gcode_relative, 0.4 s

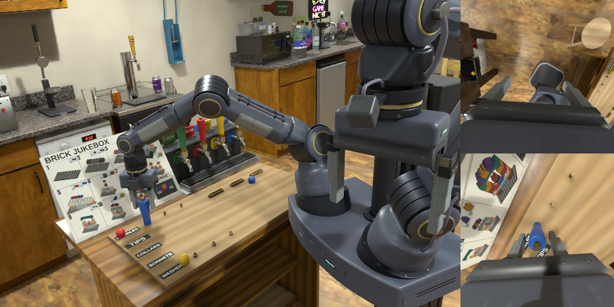R 556 -429 85, 0 0 -100, -85 53 0, 48. L 331 370 428, 0 0 -100, 42 -91 0, 110. Base. Camera 631 677 674, -31 -87 -38, -93 36 -8

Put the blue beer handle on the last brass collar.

T1 G91 G1 X-0.6 Y-0.2 Z0.1 A0.0 B0.0 C0.0 S21.4
